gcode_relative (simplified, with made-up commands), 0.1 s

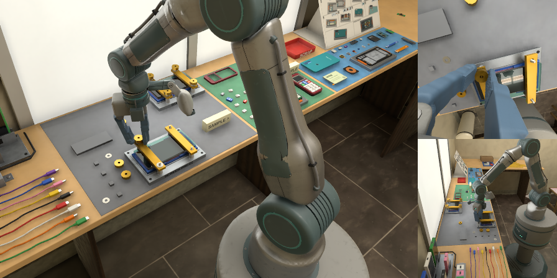R 492 -117 57, -5 -4 -100, -81 -58 6, 23. Base. Camera 22 474 760, 30 -67 -68, -88 -47 6

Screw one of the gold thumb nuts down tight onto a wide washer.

G91 G1 X-0.4 Y3.0 Z0.0 A0.0 B0.0 C-11.7 S15.0
